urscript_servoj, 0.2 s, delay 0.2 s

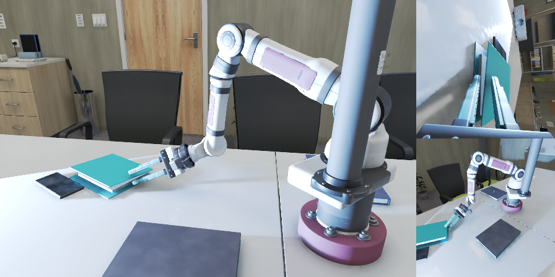R joints -16 62 110 120 72 -85, 462 277 32, 54 74 -40, 49 10 86, 20. Camera -272 532 436, 77 -53 -36, -57 -82 -1
servoj([-0.2842, 1.0893, 1.9280, 2.1016, 1.2549, -1.4895])
rq_move(191)

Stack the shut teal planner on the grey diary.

servoj([-0.2846, 1.0927, 1.9086, 2.1019, 1.2396, -1.4715])
rq_move(255)
